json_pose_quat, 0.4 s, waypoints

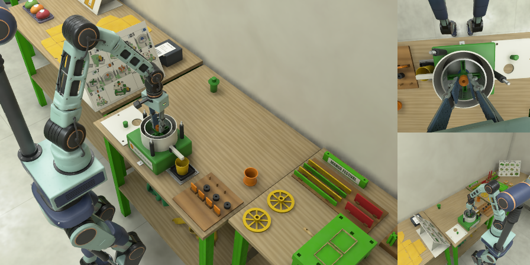R 412 1 942, 1 0 -100, -20 98 0, 25. Base. Camera -288 -1111 2264, 44 53 -72, 77 -64 0
{"arm": {"position": [0.412, 0.001, 0.942], "rotation": [0.004, -0.099, 0.995, -0.002], "gripper": 0.025}, "base": [0.000, 0.000, 0.000]}

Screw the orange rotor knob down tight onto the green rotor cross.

{"arm": {"position": [0.412, 0.000, 0.941], "rotation": [0.005, -0.099, 0.995, -0.003], "gripper": 0.039}}
